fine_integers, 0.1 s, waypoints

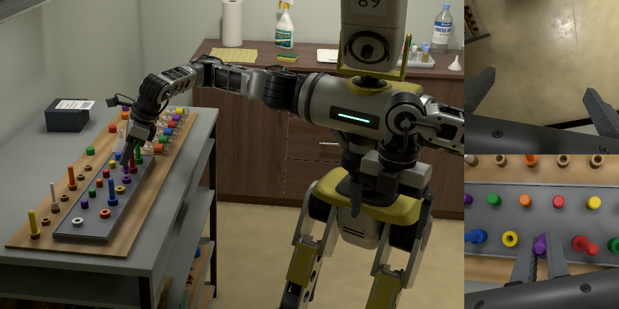R 323 -525 962, 28 -31 -91, -74 -67 0, 12. L 362 179 1060, 0 0 -100, 0 100 0, 110. Base. Camera 1214 410 1607, -74 -50 -45, -56 83 1
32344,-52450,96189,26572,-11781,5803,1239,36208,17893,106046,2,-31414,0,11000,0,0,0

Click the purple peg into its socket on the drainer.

32384,-52431,94799,26572,-11784,5811,0,36210,17891,106054,3,-31415,-1,11000,0,-1,0
